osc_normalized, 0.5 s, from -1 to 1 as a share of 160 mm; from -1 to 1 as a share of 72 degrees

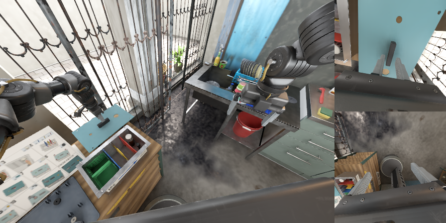R 358 -350 431, 0 0 -100, -58 -81 0, 110. L 650 342 185, 0 -1 -100, 71 70 0, 29. Base. Camera 128 -12 770, 66 -10 -74, -15 -99 0

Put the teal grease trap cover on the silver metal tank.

[0.000, 0.000, 0.000, 0.000, 0.000, 0.000, -1.00, 0.004, 0.007, -0.233, 0.007, -0.002, -0.007, 0.47, 0.000, 0.000, 0.000]
